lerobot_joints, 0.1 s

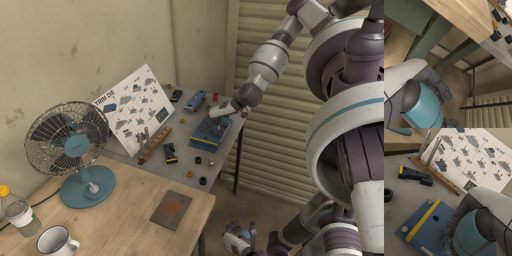R joints -53 103 15 137 0 -50 102, 425 -342 913, 10 0 -99, 99 0 10, 0, tips 21 43 153, 25 71 156, 9 55 79. L joints -16 49 -39 125 36 -23 77, 221 25 778, -20 -90 -39, -87 -2 49, 40, tips 21 -27 153, 30 -88 155, 6 -88 154. Torso joints 559. Base. Camera 211 596 1695, 26 -74 -62, -95 -31 -4
{"right_j1.pos": -53.2, "right_j2.pos": 102.5, "right_j3.pos": 14.7, "right_j4.pos": 137.5, "right_j5.pos": 0.0, "right_j6.pos": -50.4, "right_j7.pos": 102.0, "right_grip.pos": 0, "right_thumb_x.pos": 21.4, "right_thumb_y.pos": 43.3, "right_thumb_z.pos": 153.1, "right_index_x.pos": 24.7, "right_index_y.pos": 71.4, "right_index_z.pos": 155.8, "right_middle_x.pos": 9.0, "right_middle_y.pos": 55.2, "right_middle_z.pos": 79.0, "left_j1.pos": -15.9, "left_j2.pos": 48.8, "left_j3.pos": -38.6, "left_j4.pos": 125.2, "left_j5.pos": 35.9, "left_j6.pos": -23.1, "left_j7.pos": 77.0, "left_grip.pos": 34, "left_thumb_x.pos": 21.3, "left_thumb_y.pos": -27.3, "left_thumb_z.pos": 153.1, "left_index_x.pos": 29.7, "left_index_y.pos": -88.0, "left_index_z.pos": 154.9, "left_middle_x.pos": 5.9, "left_middle_y.pos": -88.1, "left_middle_z.pos": 154.4, "t1.pos": 559.1, "forward.pos": 0.0, "left.pos": 0.0, "turn_left.pos": 0.0}

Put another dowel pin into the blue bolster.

{"right_j1.pos": -51.7, "right_j2.pos": 101.8, "right_j3.pos": 13.6, "right_j4.pos": 137.2, "right_j5.pos": 0.0, "right_j6.pos": -48.3, "right_j7.pos": 99.9, "right_grip.pos": 1, "right_thumb_x.pos": 22.3, "right_thumb_y.pos": 42.6, "right_thumb_z.pos": 153.2, "right_index_x.pos": 24.6, "right_index_y.pos": 72.1, "right_index_z.pos": 155.9, "right_middle_x.pos": 9.0, "right_middle_y.pos": 55.3, "right_middle_z.pos": 79.0, "left_j1.pos": -15.9, "left_j2.pos": 48.8, "left_j3.pos": -38.6, "left_j4.pos": 125.2, "left_j5.pos": 35.9, "left_j6.pos": -23.1, "left_j7.pos": 77.0, "left_grip.pos": 34, "left_thumb_x.pos": 20.7, "left_thumb_y.pos": -27.1, "left_thumb_z.pos": 153.1, "left_index_x.pos": 29.7, "left_index_y.pos": -88.1, "left_index_z.pos": 154.9, "left_middle_x.pos": 5.9, "left_middle_y.pos": -88.2, "left_middle_z.pos": 154.5, "t1.pos": 559.1, "forward.pos": -0.1, "left.pos": -0.1, "turn_left.pos": 0.0}
